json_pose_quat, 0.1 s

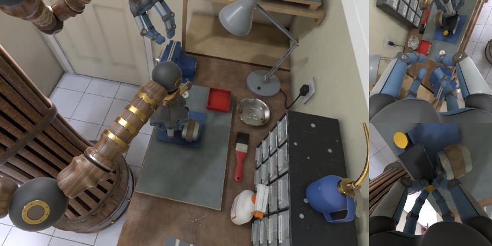R 476 341 135, 0 0 -100, 65 -76 0, 19, tips 0 -20 178, 19 1 179, 0 18 179, -20 1 179. L 293 576 306, 71 -12 -69, -19 -98 -2, 39, tips 0 30 179, 29 0 179, 0 -29 179, -29 0 179. Camera 722 26 876, -24 43 -87, 83 55 4
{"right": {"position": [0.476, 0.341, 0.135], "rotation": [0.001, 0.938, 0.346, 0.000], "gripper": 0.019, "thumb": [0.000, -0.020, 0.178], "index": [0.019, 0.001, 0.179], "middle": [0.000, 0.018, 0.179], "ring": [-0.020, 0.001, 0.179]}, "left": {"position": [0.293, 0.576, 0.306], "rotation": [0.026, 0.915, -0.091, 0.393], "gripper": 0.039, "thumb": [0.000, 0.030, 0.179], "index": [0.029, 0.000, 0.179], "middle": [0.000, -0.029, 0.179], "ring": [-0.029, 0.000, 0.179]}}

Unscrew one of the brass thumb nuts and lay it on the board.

{"right": {"position": [0.477, 0.341, 0.136], "rotation": [0.001, 0.849, 0.529, 0.000], "gripper": 0.003, "thumb": [0.000, -0.002, 0.167], "index": [-0.009, 0.000, 0.161], "middle": [0.000, -0.008, 0.161], "ring": [0.009, 0.000, 0.161]}, "left": {"gripper": 0.040, "index": [0.030, 0.000, 0.179], "middle": [0.000, -0.030, 0.179], "ring": [-0.030, 0.000, 0.179]}}
